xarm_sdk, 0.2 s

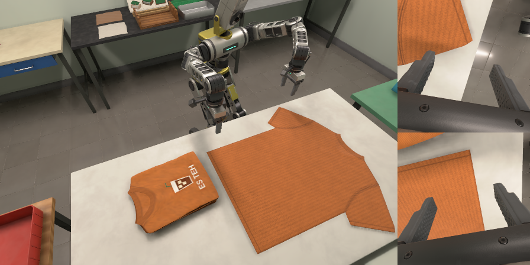R 537 -450 241, -1 0 -100, -98 22 1, 78. L 520 62 164, 0 0 -100, -98 22 0, 75. Base. Camera 1005 -814 912, -54 33 -78, 56 82 -4
right.set_servo_cartesian([537.3, -449.5, 240.8, 179.7, -0.2, -102.7])
right.set_gripper_position(601)
left.set_servo_cartesian([520.4, 61.9, 164.3, 180.0, 0.1, -102.8])
left.set_gripper_position(577)
base.move(0.0, 0.0, 0.0)

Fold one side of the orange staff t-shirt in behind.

right.set_servo_cartesian([537.8, -450.4, 221.8, 180.0, 0.2, -102.7])
right.set_gripper_position(346)
left.set_servo_cartesian([521.2, 62.5, 151.3, 180.0, 0.2, -102.7])
left.set_gripper_position(345)
